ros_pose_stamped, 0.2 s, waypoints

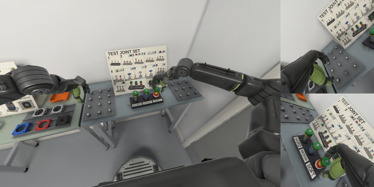R 500 -198 903, 0 -1 -100, 82 57 0, 43, tips 11 14 124, 24 71 125, 6 72 125, -10 43 56, -22 42 51. L 447 210 970, 1 -1 -100, -100 8 -1, 53, tips 15 -13 124, 24 -81 126, 6 -81 125, -10 -40 66, -21 -39 59. Base. Head -10 48. Camera 99 -14 1331, 66 -12 -74, -17 -98 0
right_pose: {position: {x: 0.4999, y: -0.1978, z: 0.9031}, orientation: {x: 0.465, y: 0.885, z: -0.002, w: 0.004}}
right_gripper: {position: 0.0426}
right_thumb: {thumb_x: 0.0110, thumb_y: 0.0137, thumb_z: 0.1243}
right_index: {index_x: 0.0237, index_y: 0.0708, index_z: 0.1251}
right_middle: {middle_x: 0.0058, middle_y: 0.0718, middle_z: 0.1254}
right_ring: {ring_x: -0.0101, ring_y: 0.0429, ring_z: 0.0560}
right_little: {little_x: -0.0216, little_y: 0.0415, little_z: 0.0512}
left_pose: {position: {x: 0.4467, y: 0.2100, z: 0.9701}, orientation: {x: -0.678, y: 0.735, z: -0.005, w: 0.001}}
left_gripper: {position: 0.0533}
left_thumb: {thumb_x: 0.0152, thumb_y: -0.0126, thumb_z: 0.1242}
left_index: {index_x: 0.0237, index_y: -0.0810, index_z: 0.1256}
left_middle: {middle_x: 0.0062, middle_y: -0.0808, middle_z: 0.1251}
left_ring: {ring_x: -0.0096, ring_y: -0.0400, ring_z: 0.0658}
left_little: {little_x: -0.0214, little_y: -0.0390, little_z: 0.0592}
base: {forward: 0.0000, left: 0.0000, turn_left: 0.000}
head: {pan: -0.174, tilt: 0.839}

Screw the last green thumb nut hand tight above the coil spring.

right_pose: {position: {x: 0.5016, y: -0.1980, z: 0.9021}, orientation: {x: 0.466, y: 0.885, z: -0.002, w: 0.002}}
right_gripper: {position: 0.0402}
right_thumb: {thumb_x: 0.0150, thumb_y: 0.0187, thumb_z: 0.1243}
right_index: {index_x: 0.0237, index_y: 0.0718, index_z: 0.1251}
right_middle: {middle_x: 0.0058, middle_y: 0.0728, middle_z: 0.1253}
right_ring: {ring_x: -0.0100, ring_y: 0.0419, ring_z: 0.0600}
right_little: {little_x: -0.0206, little_y: 0.0385, little_z: 0.0542}
left_pose: {position: {x: 0.4483, y: 0.2100, z: 0.9693}, orientation: {x: -0.678, y: 0.735, z: -0.005, w: 0.000}}
left_gripper: {position: 0.0534}
left_index: {index_x: 0.0237, index_y: -0.0811, index_z: 0.1256}
left_middle: {middle_x: 0.0061, middle_y: -0.0812, middle_z: 0.1251}
left_little: {little_x: -0.0212, little_y: -0.0389, little_z: 0.0591}
